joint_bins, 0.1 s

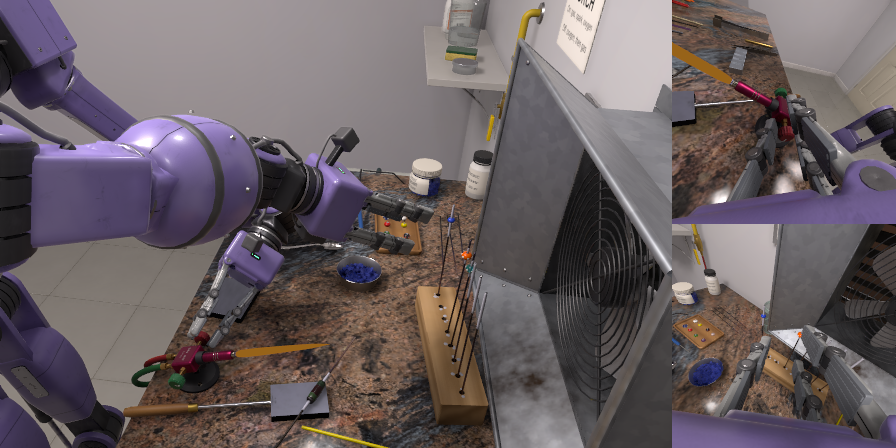R joints 98 61 -96 112 21 -39 -89, 667 -28 271, 79 39 -47, 44 -90 0, 39. L joints 35 30 -33 93 -80 83 -43, 376 -57 64, -42 -78 -46, -85 16 50, 21. Torso joints 544. Camera 567 -696 690, 1 84 -54, 100 2 4

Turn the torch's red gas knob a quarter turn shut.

128 128 128 128 128 128 128 78 124 129 131 137 121 124 120 0 128
